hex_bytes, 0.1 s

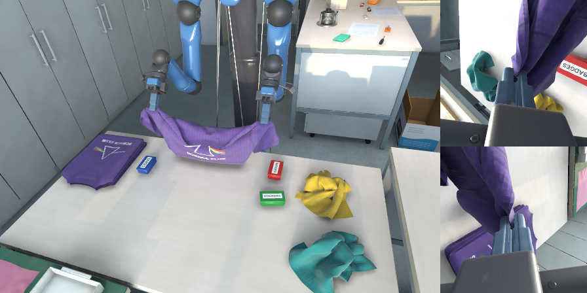R -343 637 1083, -21 75 -63, -23 -66 -71, 3. L 121 637 928, -21 75 -63, 24 66 71, 2. Base. Camera 1713, -5 63 78, 100 8 0

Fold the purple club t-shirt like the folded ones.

800800800800800800FCF8008027FC800800800FFF6BA800800
